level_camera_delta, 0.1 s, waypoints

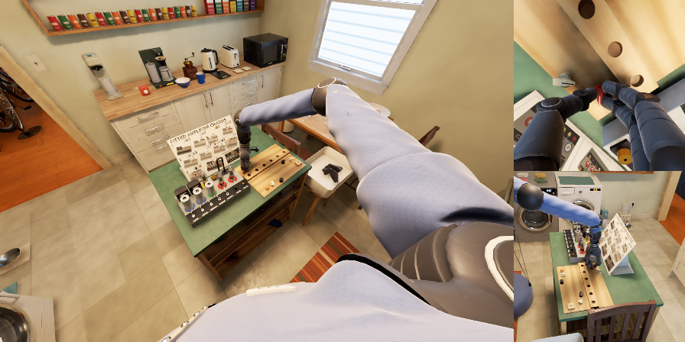R -65 836 766, 0 100 0, -2 0 -100, 6, tips 0 -15 176, 15 14 178, -15 13 178. Base. Head -17 49. Camera 1717, 1 76 65, 100 -1 0

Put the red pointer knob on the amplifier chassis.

R499500500500501500494t500523488i500482492m500483492 B500500500 E501500
